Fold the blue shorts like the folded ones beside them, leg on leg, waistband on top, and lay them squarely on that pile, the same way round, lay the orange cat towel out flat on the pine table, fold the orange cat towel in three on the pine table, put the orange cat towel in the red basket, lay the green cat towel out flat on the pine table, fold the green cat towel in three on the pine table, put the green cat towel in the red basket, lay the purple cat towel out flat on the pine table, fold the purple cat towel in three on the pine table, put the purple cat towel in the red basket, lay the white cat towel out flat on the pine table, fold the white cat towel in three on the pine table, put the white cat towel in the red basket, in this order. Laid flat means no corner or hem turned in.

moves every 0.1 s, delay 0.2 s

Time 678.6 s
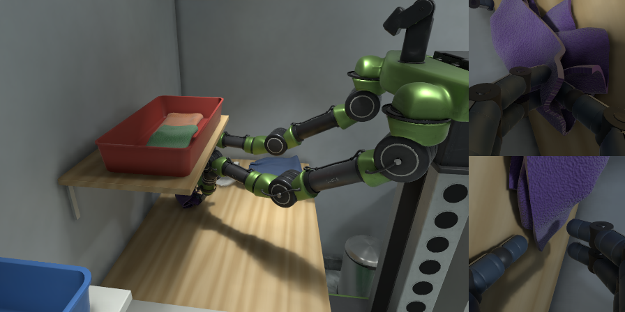C526 R441697588430563467443422473035t500474646i512526647m488526647e549637565 L455690547444564552547577456000t500510644i512493646m488493646e545639471

Lt500508501i500491500m500491500
Lt500502500i500497500m500497500
Lm500501500
Li500501500
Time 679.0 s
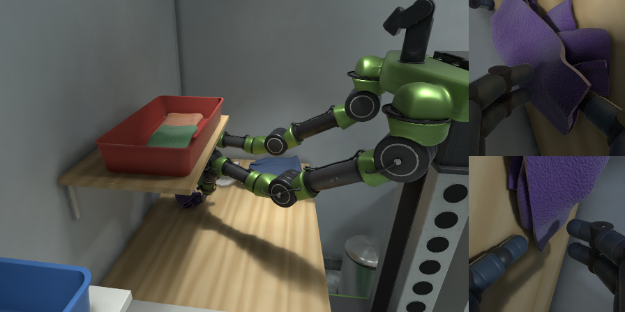C526 R441697588430563467443422473035t500474646i512526647m488526647e549637565 L455690547444564552547576456025t500521645i512480646m488480646e545639471

hold
hold
L501498499
hold
hold
L501498498
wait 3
L501497499
L501495499
L501493500
